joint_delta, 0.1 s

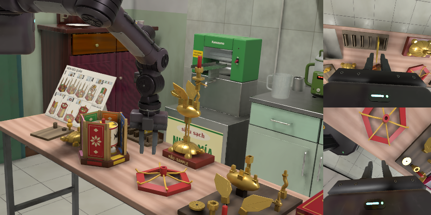R joints 91 50 -123 95 -57 -3 66, 460 -280 931, 0 0 -100, 93 -37 0, 26. L joints 87 28 -119 59 -60 14 -26, 597 249 947, 2 -4 -100, 47 -88 4, 20. Torso joints 878. Base. Camera 129 -1418 1392, 30 92 -26, 95 -30 4

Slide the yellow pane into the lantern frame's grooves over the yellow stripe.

L483492497483517498492500 B500500500
